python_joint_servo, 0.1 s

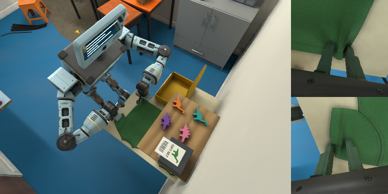R joints 107 50 -94 137 -107 86 -3, 343 -183 774, 0 1 -100, 100 0 0, 24. L joints 110 25 -93 113 -103 87 -1, 418 57 774, 0 -1 -100, -100 0 0, 23. Torso joints 339. Base. Camera 801 -372 1936, -30 35 -89, 80 60 -3
right.servo_j([1.867, 0.880, -1.635, 2.395, -1.875, 1.508, -0.044])
right.gripper.move(0.024)
left.servo_j([1.916, 0.436, -1.617, 1.975, -1.795, 1.511, -0.021])
left.gripper.move(0.023)
torso.move(0.339)
base.move(0.000, 0.000, 0.000)

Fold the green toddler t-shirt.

right.servo_j([1.862, 0.879, -1.640, 2.389, -1.884, 1.505, -0.045])
left.servo_j([1.914, 0.433, -1.619, 1.967, -1.796, 1.509, -0.025])
